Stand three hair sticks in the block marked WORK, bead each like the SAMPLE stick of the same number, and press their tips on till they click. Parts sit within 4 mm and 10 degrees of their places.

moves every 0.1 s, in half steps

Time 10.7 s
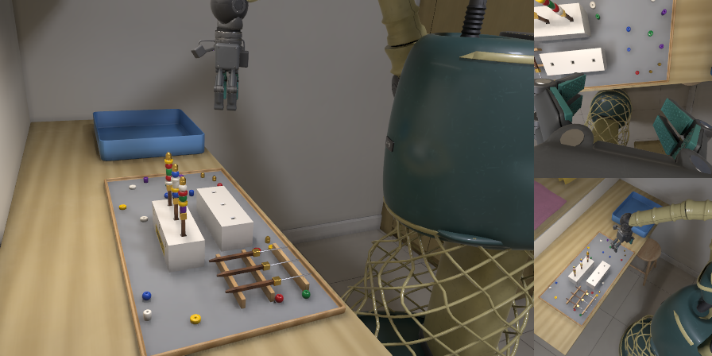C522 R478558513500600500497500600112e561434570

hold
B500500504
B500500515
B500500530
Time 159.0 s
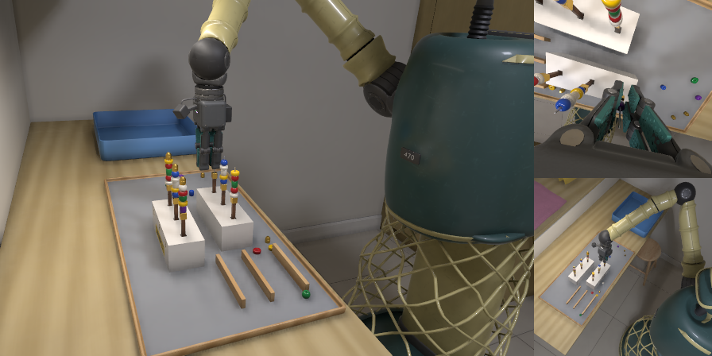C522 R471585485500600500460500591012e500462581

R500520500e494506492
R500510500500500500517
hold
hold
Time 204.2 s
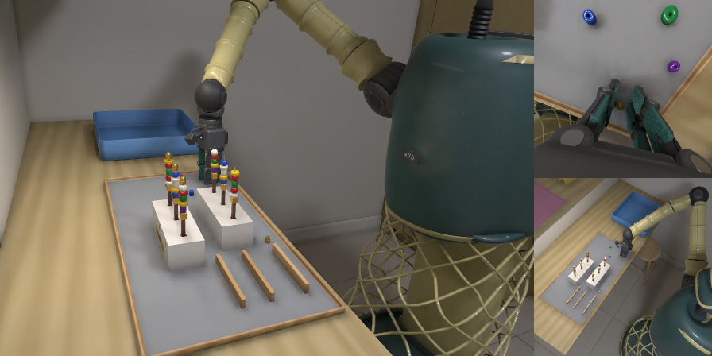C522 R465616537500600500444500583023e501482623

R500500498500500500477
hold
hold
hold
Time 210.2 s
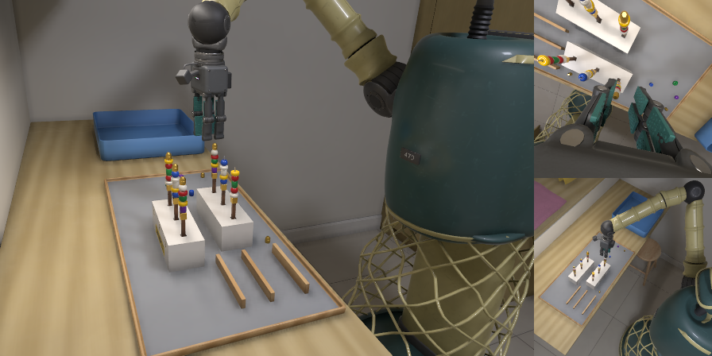C522 R470566488500600500445500584032e506459590

R481504584500508500500e512514573
R477538589502508500500e505524569
R479560583502506500500e498530557
R480568577502506500500e495530550
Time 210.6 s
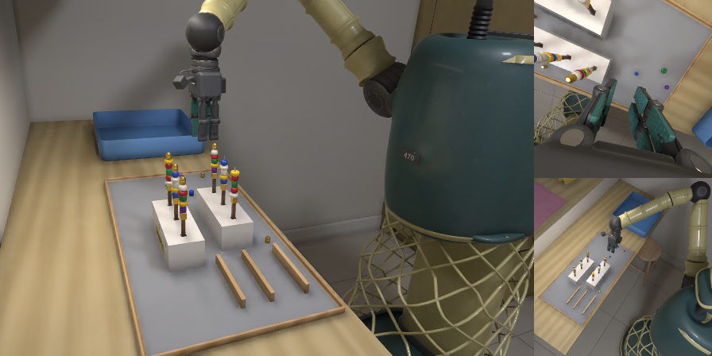C522 R465575507500600500450500586032e507464605

R483568576500508500500e495530550
R482568578500508500500e494532548
R482570580502506500500e496534548
R480568577502506500500e497534545
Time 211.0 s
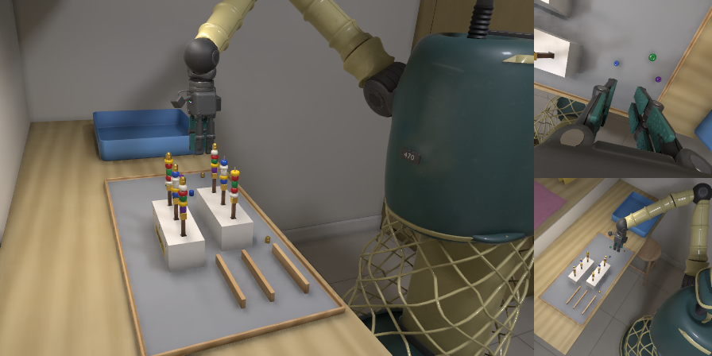C522 R461590524500600500454501589032e506471617

R481566574502508500500e497534543
R485562568502506500500e498532539
R486556562502506500500e499530535
R488544548
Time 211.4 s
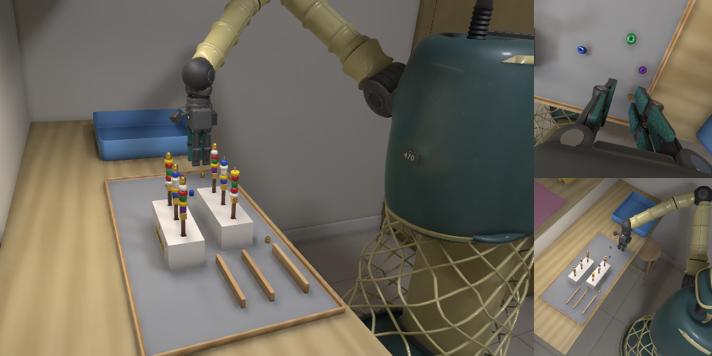C522 R457603538501600500459500591032e505479626

R491532535500502502500
R495518521500502502500
R499506510
R501502504
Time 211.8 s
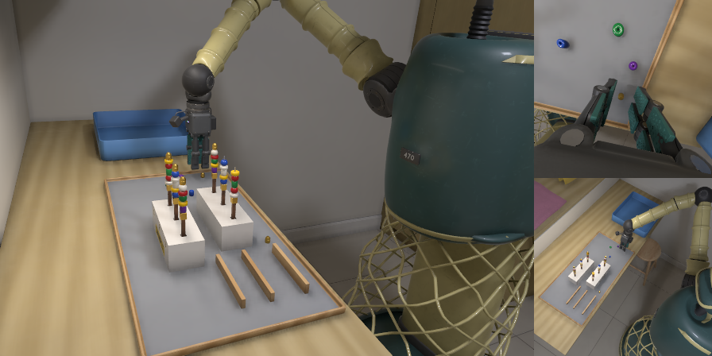C522 R456607543500600499460501592032e506481629

hold
hold
R500498498
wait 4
R500506498500500500491
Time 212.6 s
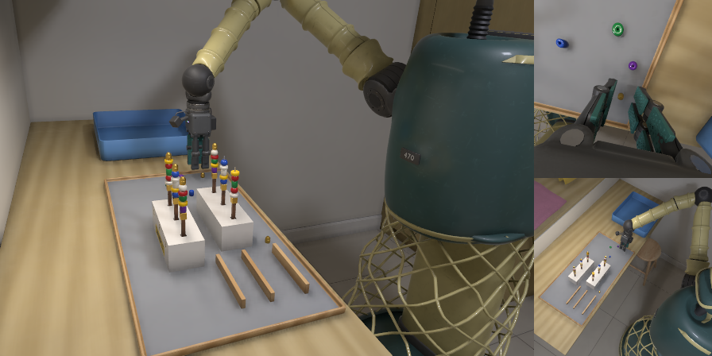C522 R456607543500600500460500592032e506481629

R500512498
R500524498
R500532500e484512490
R502530500e484514492
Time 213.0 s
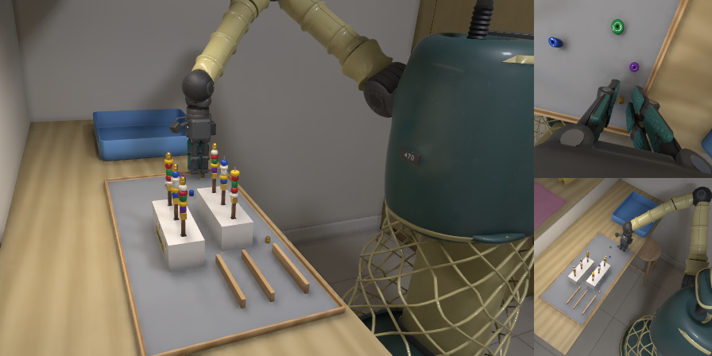C522 R456612542500600500460500592023e503483627

R502522500e489512495
R502514499
R500508498
hold
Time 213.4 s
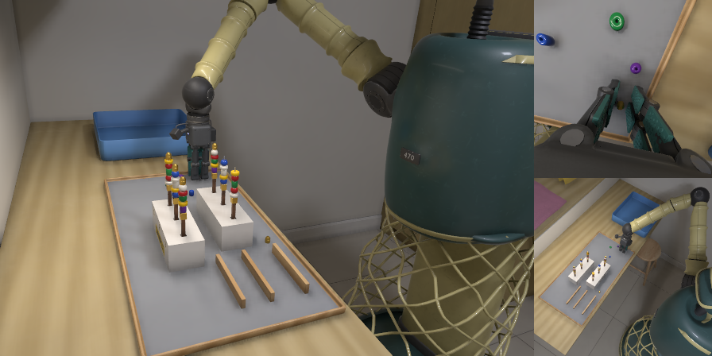C522 R456616542500600500460500591023e501484626

hold
R502500500500500500477
hold
R500498498
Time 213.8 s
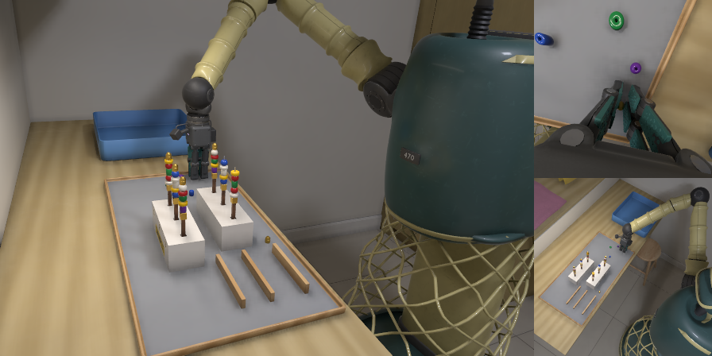C522 R456616543500600499460500592011e501484626

R500498498
hold
hold
R500490500
R501480496
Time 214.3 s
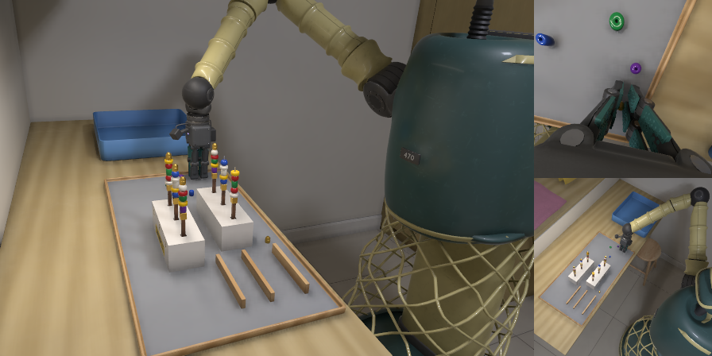C522 R456615543500600499460500591011e502484626

R506458483e513482499
R511438466e515472489
R516426444e511462474
R521426427e505458458
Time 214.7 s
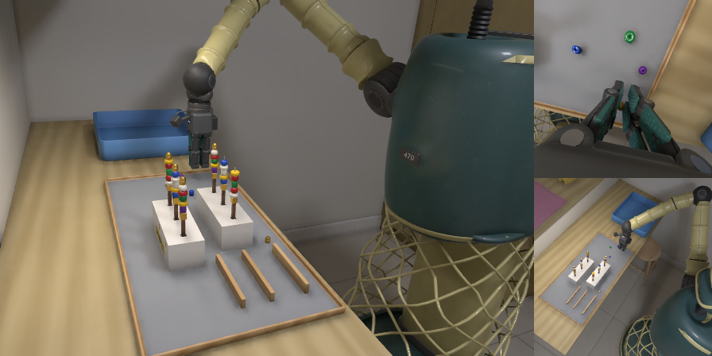C522 R458603536499600499460500591011e505478624

R524428422e504458452
R525428420e506462452
R524426422e506464452
R523426417e507464450
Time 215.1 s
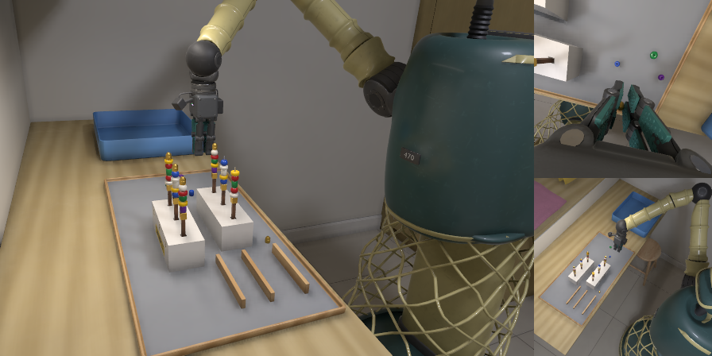C522 R463588519499600500460500592011e506469613

R523426417e508464446
R523428417e510466447
R523428417e508466444
R526436416e507468440
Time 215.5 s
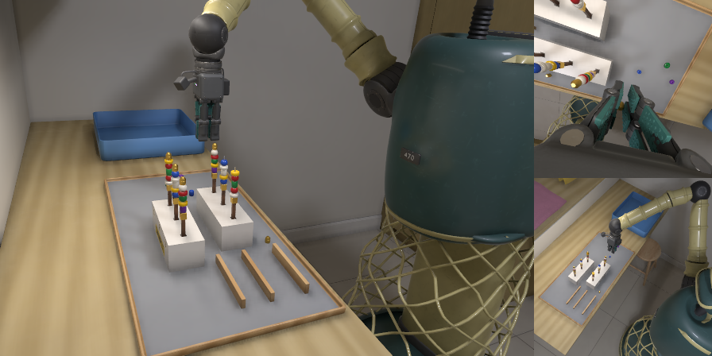C522 R468572501500600500460500591011e508460601

R528458408e500474426
R530486400e491482413
R528502400e488488408
R525510409e489494415
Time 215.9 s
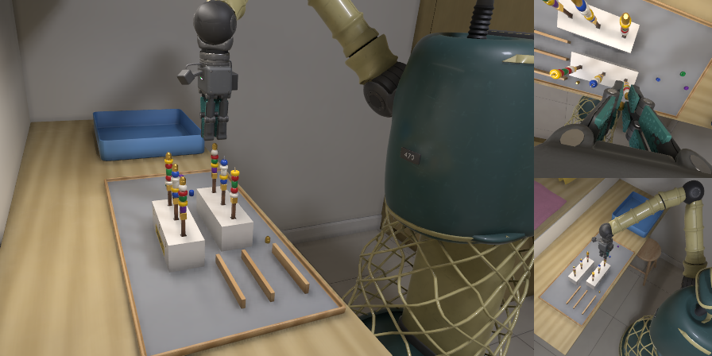C522 R474567480500600501460499591011e507455582

R520512429e491498432
R515512450e492502452
R507512473
R502510492
